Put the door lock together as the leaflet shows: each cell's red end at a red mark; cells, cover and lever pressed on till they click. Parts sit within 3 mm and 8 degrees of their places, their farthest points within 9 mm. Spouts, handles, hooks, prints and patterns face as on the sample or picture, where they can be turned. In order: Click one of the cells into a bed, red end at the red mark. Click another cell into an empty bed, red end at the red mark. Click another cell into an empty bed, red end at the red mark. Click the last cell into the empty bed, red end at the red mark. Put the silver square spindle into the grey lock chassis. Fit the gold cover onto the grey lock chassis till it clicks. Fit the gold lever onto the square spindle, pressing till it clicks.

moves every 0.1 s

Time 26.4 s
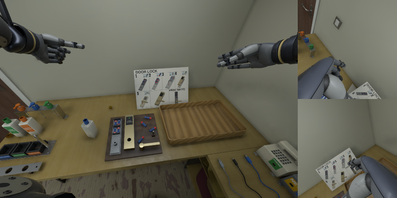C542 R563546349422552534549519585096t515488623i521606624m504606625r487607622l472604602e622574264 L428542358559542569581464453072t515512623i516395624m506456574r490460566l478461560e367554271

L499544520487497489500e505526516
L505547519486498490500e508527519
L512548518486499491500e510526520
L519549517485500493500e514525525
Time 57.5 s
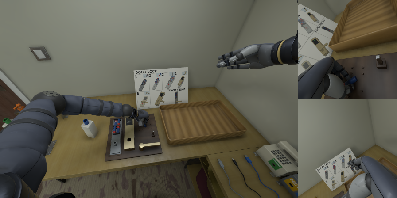C542 R563547349422552534549519585096t515488623i521606624m504606625r487607622l472604602e622574264 L490665366500600500426500433003t515467625i516442626m506456575r490460566l479461560e411574319

Lt501493498i501508497m500500498r500500499l500500498
Lt501488496i502513495m500500497r500500497
L499499500t501486496m500500497l501500497
L500491500m500500497r500500497
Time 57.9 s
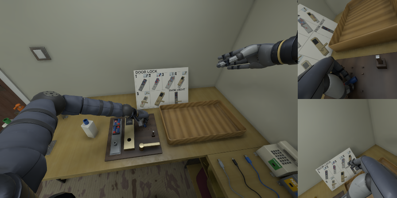C542 R563547349422552533549519585096t515488623i521606624m504606625r487607622l472604602e622574264 L489665366500600500426500433002t515467624i516443625m506456572r490460564l479461558e411574319

L498481500500501500500m500500497r500500497l501499497
L489477500500504500500m500500497e491477500
L478479500500507500500m500500497r499500497l500500498
L469485500500510500500m500500497r499500497l500500498
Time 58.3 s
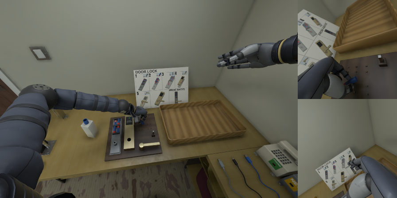C542 R563546349422552534549519585096t515488623i521606624m504606625r487607622l472604602e622573264 L485656366500600500422500437002t515466624i516443625m507456569r490460560l479460555e406565319

L465491501500512500500e479486489
L463495501500512500500m500500497r500499497l500499498e471505481
L459496500499513500500e468519476
L455498500499515500500
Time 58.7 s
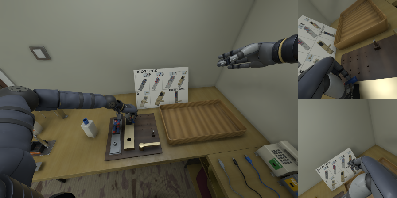C542 R563546349422552533549519585096t515488623i521606624m504606625r487607622l472604602e622573264 L469653366500600500413500451002t515466624i516443625m507456565r490459557l478459552e395565311

L452499501500517500500t502487496m500499498r500499499l500499499
L452500501500517500500
L456500501500515500500
L462502500500513500500m500500499r500499499
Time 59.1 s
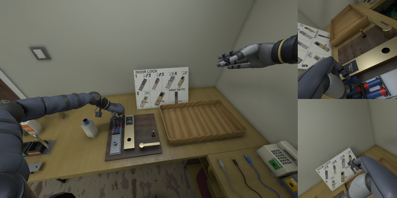C542 R563546349422552533549519585096t515488623i521606624m504606625r487607622l472604602e622573264 L449653366500600500404500473002t515466624i516443625m507455564r490458556l478458551e387571303

L474505500500509500500
L486507500500505500500
L495505500
hold
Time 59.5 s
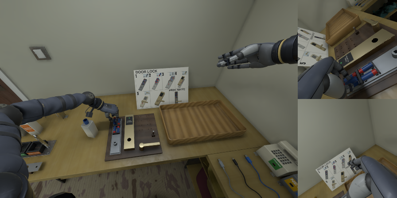C542 R563546349422552534549519585096t515488623i521606624m504606625r487607622l472604602e622573264 L441655366500600500402500481002t515466624i516443625m507455563r490458556l478458551e386573301

hold
hold
L500505501502502501500
L501510501
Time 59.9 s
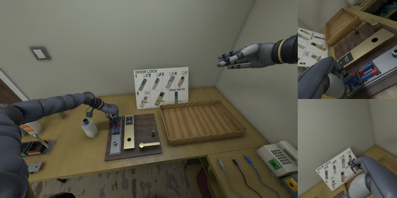C542 R563546349422552534549519585096t515488623i521606624m504606625r487607622l472604602e622573264 L441656367500600501402500482002t515466624i516443625m507455563r490458556l478458551e387573302

L501510500501502500500e504501504
L500508500t501490497i501509497e503502502
L500503500501500500500t500497499i500503499e501502501
Lt500501500i500499500e499500499
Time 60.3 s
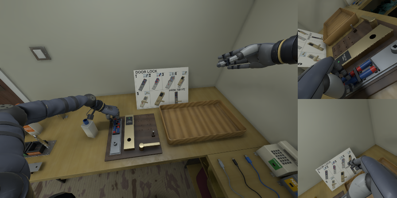C542 R563547349422552533549519585096t515488623i521606624m504606625r487607622l472604602e622574264 L441660367500600502401500484003t515467624i516443626m507455563r490458556l478458551e388574302

L499498500t500502500i500498500
L499498500t500503500i500497500
L500496501
L500494501t500495500i500505500m499501511r500502510l501503508
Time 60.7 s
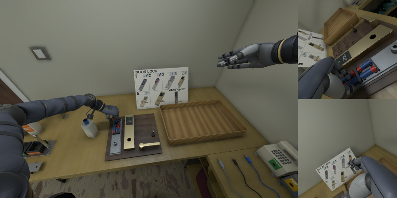C542 R563546349422552534549519585096t515488623i521606624m504606625r487607622l472604602e622573264 L441659367500600502401500484007t515470624i516440626m507455563r490458556l478458551e387574302

L499495501i500505500
L499497501i500506500
L499500501t500495500i501506500m500500503
L500502501t500496500
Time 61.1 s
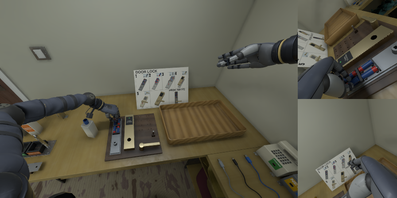C542 R563546349422552534549519585096t515488623i521606624m504606625r487607622l472604602e622573264 L441657367500600502401500484000t515464624i516446626m506456574r490460566l479462559e387573302

L500505500t500496500
L500507500t500495500
L500509499t500498499i500503499
L499511499t501493497i501508497m500500499r500500499l500499499
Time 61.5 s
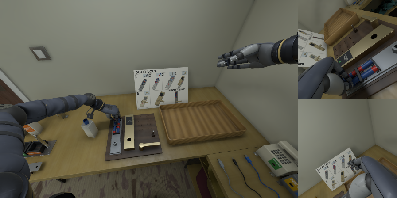C542 R563546349422552534549518585096t515488623i521606624m504606625r487607622l472604602e622573264 L441658368500600503401500484000t515461625i517448626m506456574r490460566l479461559e388574303

L499514500m500500497r500500497l500499498
L499516500l501500497
Lt501491497i501508497m500500497r500500497l501500497
L498512499t501490497i502509497m500500497r500500497
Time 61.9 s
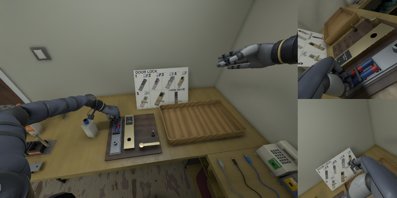C542 R563546349422552534549518585096t515488623i521606624m504606625r487607622l472604602e622574265 L441660369500600503401501483000t515462624i517450625m506456571r490460563l479461556e388575304

Lt501488497i502510497m500500497r500500497l500499498
Lt501487496i502511496m500500497r500500497l500499498
L498509499
L501496498499498500500t500492497i500505498m501500500r499500500l501500500
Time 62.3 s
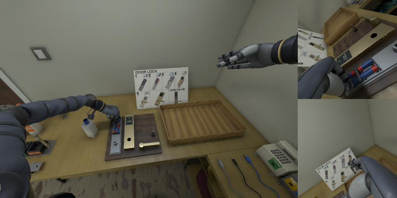C542 R563546349422552534549518585096t515488623i521606624m504606625r487607622l472604602e622574265 L441660368500600503401500483000t515462624i517451625m506456567r490460559l479460554e388575304

L506481498499495500500t500502499i498492501m500500504r500500502l500501504
L517475495497487499500t501508500i498484501m500500506r500499505e492482496
L526479489494479498500t501508500i498482502m500500506e494481498
L532487486492473496500i499489499r500499503l500500502
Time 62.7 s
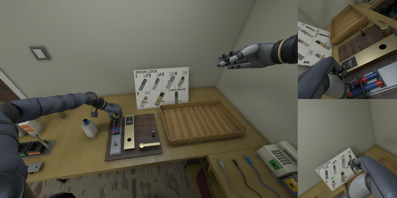C542 R563546349422553533549519585096t515488623i521606624m504606625r487607622l472604602e623573264 L448652365501600498406500466004t515468624i516440626m506456573r490459563l479461558e386569301

L533493487491471495500r500500502l500500502
L529497489492474495500e504484506
L524499490494478496500e506485508
L522499491495480496500r500501501
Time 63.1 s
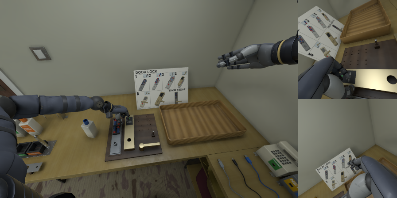C542 R563547349422552533549519585096t515488623i521606624m504606625r487607622l472604602e622574263 L460650360510599489425500434009t515470624i515436625m507456574r490459565l478461559e387563303

L521499490495481495500e503500503
L522498490496481494500e499510498
L521500490496481494500e497519495
L523500489496478494500e498530493
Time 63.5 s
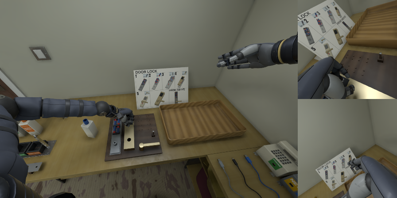C542 R563546349422552534549519585096t515488623i521606624m504606625r487607622l472604602e622573264 L470650356521597487446501416009t515470624i515436625m507456575r490460566l478461560e387566303

L528501487496473493500e501536493
L532500485497470491500
L534500484498469490500
L533500485499469489500
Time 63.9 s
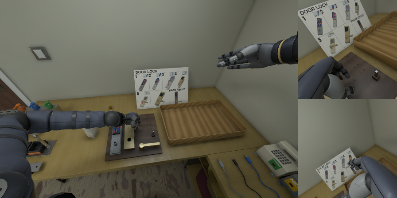C542 R563547349422552533549519585096t515488623i521606624m504606625r487607622l472604602e622574264 L484650350536593494484500401009t515470624i515436625m507456575r490460566l478461560e390581302

L533500485500471489500
L527500487501475491500e525531506
L520500490501482494500
L512500494501489496500
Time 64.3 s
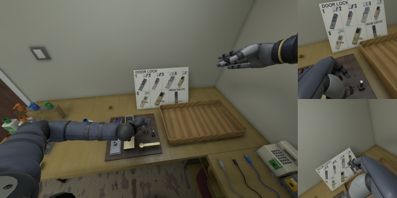C542 R563546349422552534549519585096t515488623i521606624m504606625r487607622l472604602e622573264 L496649345548587510520501402009t515470624i515436625m507456575r490460566l478461560e399594304

hold
L500500499500499500500
hold
L500501500
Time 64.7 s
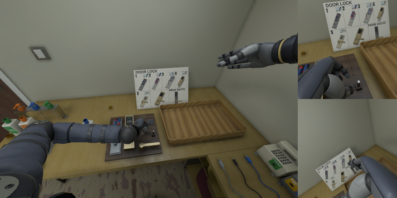C542 R563546349422552534549519585096t515488623i521606624m504606625r487607622l472604602e622573264 L497649344548587513525501403009t515470624i515436625m507456575r490460566l478461560e401596304

L504504501
L510509503499501500500
L513513503
L513515503
